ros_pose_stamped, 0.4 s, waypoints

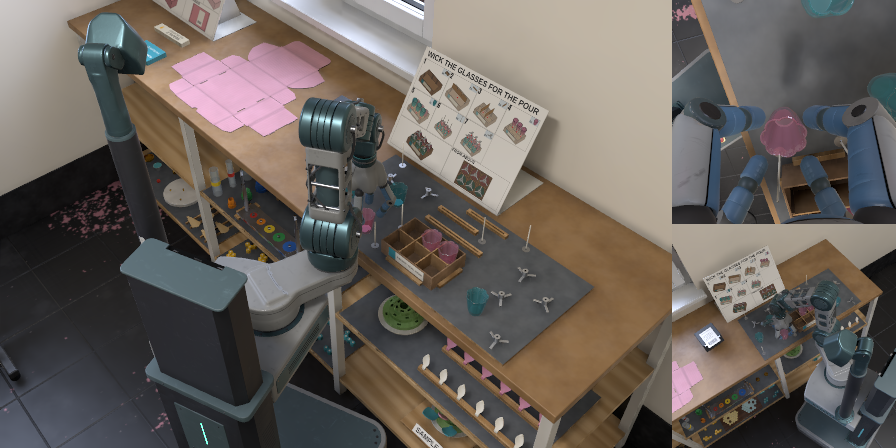R 443 -50 83, 0 0 -100, 18 -98 0, 57, tips 0 -38 158, 38 0 157, 0 38 157, -38 0 158. Base. Camera -783 -666 1385, 62 35 -70, 46 -89 -4
pose: {position: {x: 0.4430, y: -0.0498, z: 0.0831}, orientation: {x: 0.996, y: 0.092, z: -0.001, w: 0.000}}
gripper: {position: 0.0569}
thumb: {thumb_x: 0.0000, thumb_y: -0.0378, thumb_z: 0.1575}
index: {index_x: 0.0382, index_y: 0.0000, index_z: 0.1574}
middle: {middle_x: 0.0000, middle_y: 0.0381, middle_z: 0.1571}
ring: {ring_x: -0.0378, ring_y: 0.0000, ring_z: 0.1579}
base: {forward: 0.0000, left: 0.0000, turn_left: 0.000}

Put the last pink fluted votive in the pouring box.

pose: {position: {x: 0.4426, y: -0.0503, z: 0.0670}, orientation: {x: 0.996, y: 0.089, z: -0.002, w: 0.003}}
gripper: {position: 0.0571}
thumb: {thumb_x: 0.0000, thumb_y: -0.0383, thumb_z: 0.1575}
index: {index_x: 0.0391, index_y: 0.0000, index_z: 0.1574}
middle: {middle_x: 0.0000, middle_y: 0.0387, middle_z: 0.1571}
ring: {ring_x: -0.0379, ring_y: 0.0000, ring_z: 0.1578}
base: {forward: 0.0001, left: 0.0000, turn_left: -0.001}
